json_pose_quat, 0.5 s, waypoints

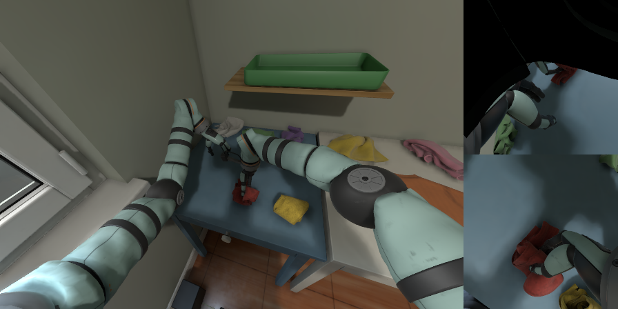R 524 112 767, -68 1 -73, 73 -2 -68, 10, tips 13 26 105, 18 49 105, 4 49 105. L 624 238 842, 0 0 -100, 0 100 0, 40, tips 13 -13 104, 18 -65 105, 4 -66 105. Base. Head 17 29. Camera 219 28 1258, 68 26 -68, 29 -96 -8
{"right": {"position": [0.524, 0.112, 0.767], "rotation": [0.261, -0.665, -0.650, 0.258], "gripper": 0.010, "thumb": [0.013, 0.026, 0.105], "index": [0.018, 0.049, 0.105], "middle": [0.004, 0.049, 0.105]}, "left": {"position": [0.624, 0.238, 0.842], "rotation": [0.001, 0.000, 1.000, -0.001], "gripper": 0.040, "thumb": [0.013, -0.013, 0.104], "index": [0.018, -0.065, 0.105], "middle": [0.004, -0.066, 0.105]}, "base": [0.000, 0.000, 0.000], "head": [0.300, 0.500]}

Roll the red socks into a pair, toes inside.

{"right": {"position": [0.513, 0.111, 0.769], "rotation": [0.279, -0.658, -0.644, 0.273], "gripper": 0.000, "thumb": [0.013, 0.030, 0.104], "index": [0.018, 0.047, 0.105], "middle": [0.004, 0.048, 0.105]}, "left": {"index": [0.018, -0.064, 0.105]}}
